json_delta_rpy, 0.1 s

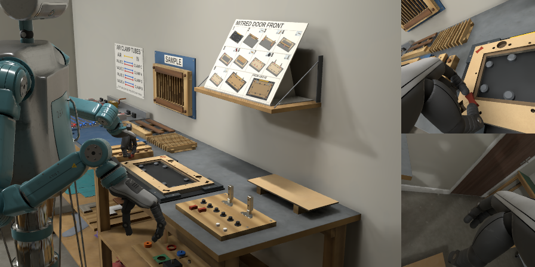R 382 -380 117, 0 0 -100, 94 -34 0, 55, tips 15 12 124, 21 82 125, 4 82 126. L 268 456 47, 12 -4 -99, -34 -94 0, 10, tips 18 -29 107, 18 -63 109, 7 -44 63. Base. Camera 487 -1513 656, 3 97 -25, 100 -3 0

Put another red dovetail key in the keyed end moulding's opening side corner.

{"left": {"position": {"x": -6.9, "y": 10.2, "z": -7.9}, "rotation": {"roll": -0.2, "pitch": 0.0, "yaw": 0.8}, "grip": 0.00}}
